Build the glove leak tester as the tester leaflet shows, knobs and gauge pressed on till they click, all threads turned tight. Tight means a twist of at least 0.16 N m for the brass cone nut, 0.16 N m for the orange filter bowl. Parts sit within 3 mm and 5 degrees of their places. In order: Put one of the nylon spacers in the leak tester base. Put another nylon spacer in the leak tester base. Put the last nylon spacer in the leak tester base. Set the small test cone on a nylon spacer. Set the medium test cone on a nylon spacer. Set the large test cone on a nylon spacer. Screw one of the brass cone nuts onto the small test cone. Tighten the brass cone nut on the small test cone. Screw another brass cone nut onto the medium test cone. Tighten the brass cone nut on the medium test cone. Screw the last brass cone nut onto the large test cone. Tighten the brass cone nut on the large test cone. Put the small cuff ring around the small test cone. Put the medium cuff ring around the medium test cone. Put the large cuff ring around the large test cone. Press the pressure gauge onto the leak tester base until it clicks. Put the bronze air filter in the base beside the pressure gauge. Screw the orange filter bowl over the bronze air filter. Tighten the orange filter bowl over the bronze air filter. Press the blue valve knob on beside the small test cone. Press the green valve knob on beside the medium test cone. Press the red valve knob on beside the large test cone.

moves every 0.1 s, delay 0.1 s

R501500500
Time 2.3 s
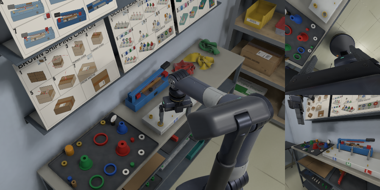C545 R539745456500600500597500525110e585661391

B501500504
B504499513
B508499526
B513499539
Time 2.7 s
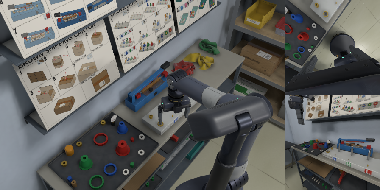C545 R536745456500600500596500527110e585661392

B516499550
B519498559
B522498568
B523498572
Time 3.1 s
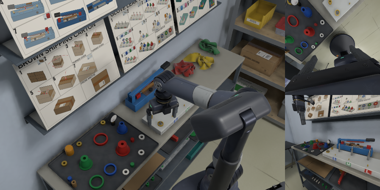C545 R522745453500600500591500542110e581661397

B523498574
B524498576
B523498572
B521499567
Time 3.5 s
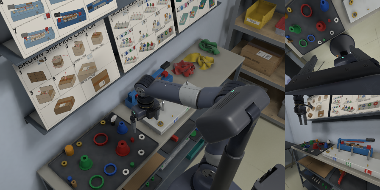C545 R504745446500600500579500562110e574661404

B520499562
B517498552
B513498541
B509499529
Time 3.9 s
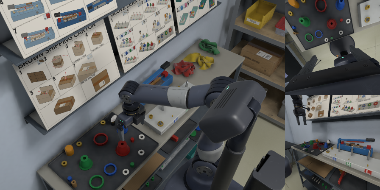C545 R491745438500600500567500574110e567661409

B505500516
hold
hold
R501499500
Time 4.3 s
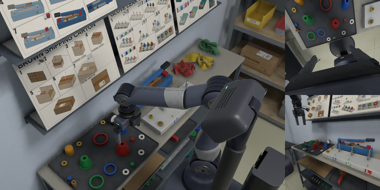C545 R488745435500600500564500577110e564661410

hold
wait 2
R503508504500500500460
R505518507500500500460
R508530512500500500460
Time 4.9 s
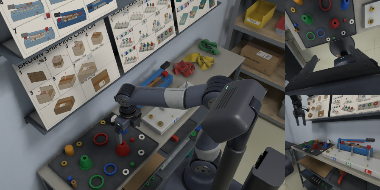C545 R489747436500600500564500577101e564661410

R511540516500500500460
R512545518500500500460
R512546518500500500467
R512545518
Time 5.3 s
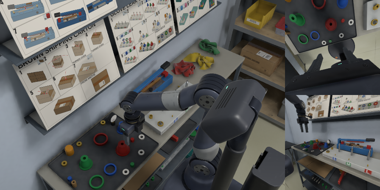C545 R493765443500600500564500577065e559661413

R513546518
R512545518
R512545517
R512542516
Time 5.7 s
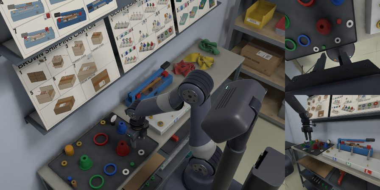C545 R498786451500600500564500577046e548664421

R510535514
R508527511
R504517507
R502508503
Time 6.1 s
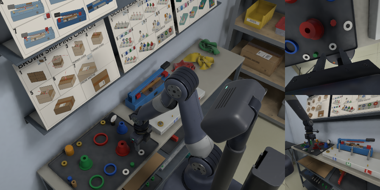C545 R501800457500600500564500577046e537669431

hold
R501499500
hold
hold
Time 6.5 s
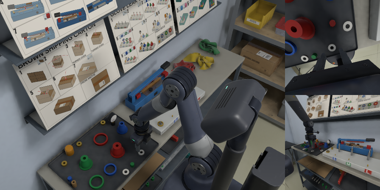C545 R502802457500600500564500577046e536670432

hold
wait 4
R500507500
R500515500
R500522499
